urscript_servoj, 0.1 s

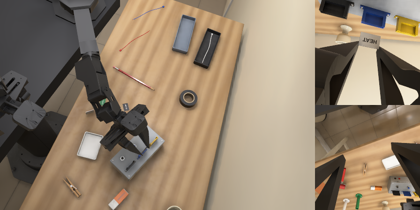R joints 61 16 70 0 96 60, 270 -93 199, -2 -4 -100, -1 100 -4, 66. L joints 49 46 53 -41 43 54, 577 13 105, 76 -19 -62, 27 96 3, 26. Camera 613 -178 810, -8 42 -90, 90 43 12
servoj([1.0643, 0.2809, 1.2205, -0.0016, 1.6805, 1.0503]) # right
rq_move(0) # right
servoj([0.8570, 0.7987, 0.9235, -0.7151, 0.7553, 0.9348]) # left
rq_move(154) # left

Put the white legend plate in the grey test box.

servoj([0.8569, 0.7987, 0.9419, -0.7325, 0.7416, 0.9589]) # left
rq_move(163) # left
